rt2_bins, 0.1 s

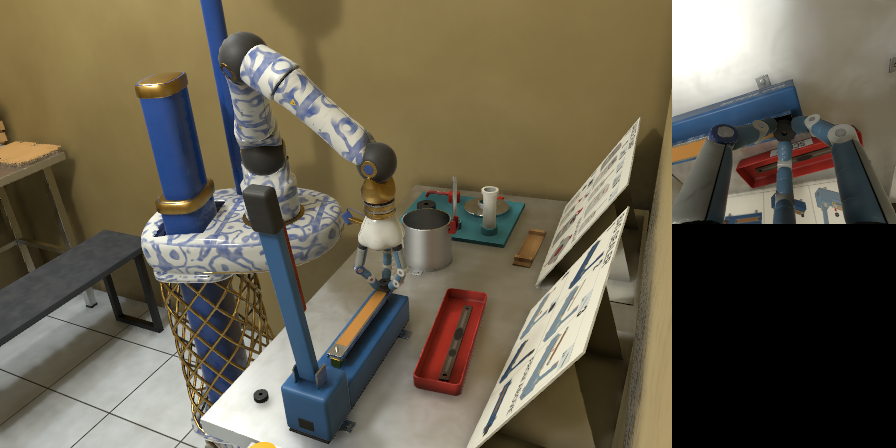R 367 -311 905, 0 -1 -100, 92 40 0, 21, tips 0 -18 146, 17 9 146, -16 10 146. Base. Camera 476 -1286 1533, -17 88 -45, 98 15 -10

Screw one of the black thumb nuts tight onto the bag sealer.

0 128 128 129 129 129 89 244 128 128 128 128 128 128 128 128 128 128 128 128
